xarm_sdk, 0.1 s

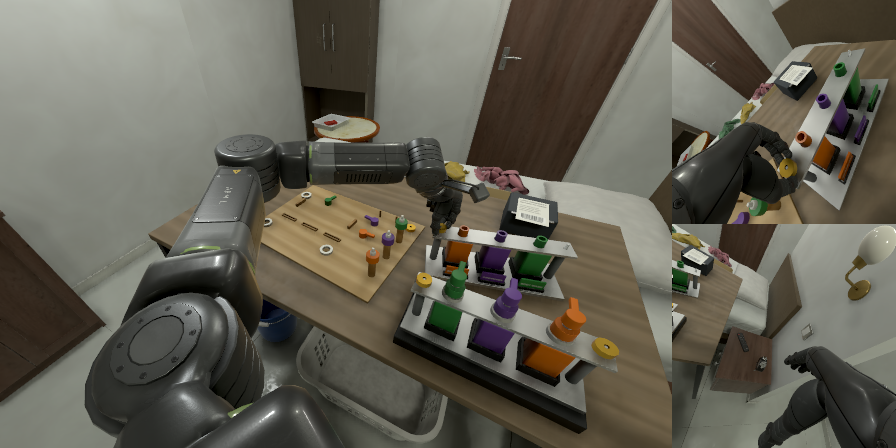R 364 -335 1191, 0 0 -100, 100 0 0, 96, tips 15 -12 123, 21 106 124, 4 106 125, -13 107 122, -28 104 102. L 558 351 969, 0 0 -100, -99 -12 0, 24, tips 15 -27 125, 24 -67 126, 7 -65 125, -10 -40 66, -22 -39 59. Base. Head 54 37. Camera 62 70 1395, 44 65 -62, 81 -59 -3
right.set_servo_cartesian([363.7, -334.7, 1191.0, -179.9, -0.1, 90.0])
right.set_gripper_position(850)
right.move_thumb(15.0, -12.1, 123.1)
right.move_index(21.1, 105.7, 124.2)
right.move_middle(4.0, 106.3, 125.3)
right.move_ring(-12.5, 106.7, 121.6)
right.move_little(-28.1, 104.4, 102.2)
left.set_servo_cartesian([557.8, 351.2, 968.6, -179.7, -0.1, -83.1])
left.set_gripper_position(213)
left.move_thumb(14.8, -26.8, 125.1)
left.move_index(23.7, -66.6, 125.7)
left.move_middle(6.6, -65.2, 125.2)
left.move_ring(-9.6, -40.4, 66.0)
left.move_little(-21.5, -38.9, 59.1)
base.move(0.0, 0.0, 0.0)
head.move(54.0, 37.1)

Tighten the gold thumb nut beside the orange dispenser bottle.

right.set_servo_cartesian([363.9, -334.6, 1190.8, -179.9, -0.1, 90.0])
right.move_thumb(14.9, -12.0, 123.1)
left.set_servo_cartesian([558.2, 351.4, 968.1, -179.7, -0.1, -83.1])
left.set_gripper_position(174)
left.move_thumb(14.8, -26.2, 123.9)
left.move_index(23.7, -60.6, 125.7)
left.move_middle(6.6, -60.2, 125.2)
left.move_ring(-9.6, -40.4, 66.1)
left.move_little(-21.4, -38.9, 59.2)
